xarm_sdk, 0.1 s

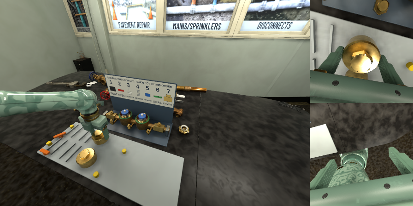R 340 -285 407, 0 -1 -100, -25 -97 1, 110. L 533 313 56, -1 1 -100, -22 -98 -1, 73. Base. Head 6 36. Camera 217 9 500, 80 8 -59, 10 -100 0
right.set_servo_cartesian([340.3, -284.6, 407.3, 179.7, -0.2, -14.7])
right.set_gripper_position(850)
left.set_servo_cartesian([533.3, 313.3, 55.6, -179.6, 0.6, -12.6])
left.set_gripper_position(561)
base.move(0.0, 0.0, 0.0)
head.move(5.7, 36.0)

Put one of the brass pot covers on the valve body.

right.set_servo_cartesian([339.3, -285.2, 407.5, 179.7, -0.2, -14.7])
left.set_servo_cartesian([534.3, 312.7, 104.6, -179.6, 0.5, -12.6])
left.set_gripper_position(460)
base.move(0.1, -0.1, 0.0)
